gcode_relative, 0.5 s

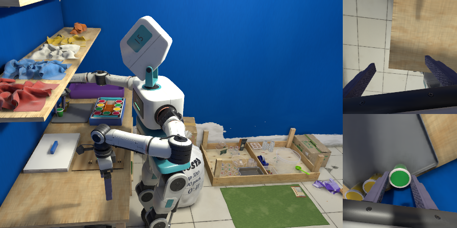R 563 -644 59, 12 -17 -98, 81 58 0, 55. L 380 350 162, 0 0 -100, 0 -100 0, 128. Base. Camera 462 1201 956, -35 -81 -47, -93 37 5

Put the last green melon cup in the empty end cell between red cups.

T1 G91 G1 X-17.8 Y-1.6 Z67.1 A-0.1 B0.0 C-0.2 S53.8
